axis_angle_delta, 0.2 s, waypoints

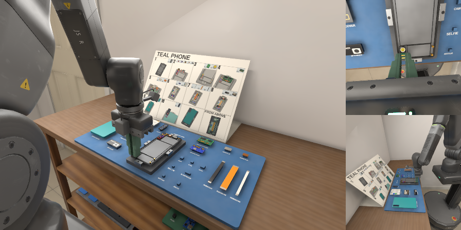R 402 92 47, 0 0 -100, -10 -99 0, 8. Camera 44 -223 384, 80 43 -43, 48 -88 1

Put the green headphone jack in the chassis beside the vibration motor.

position: 0.0 0.0 -0.4; rotation: -0.86 -0.01 -0.50 0.4; gripper: 1.4
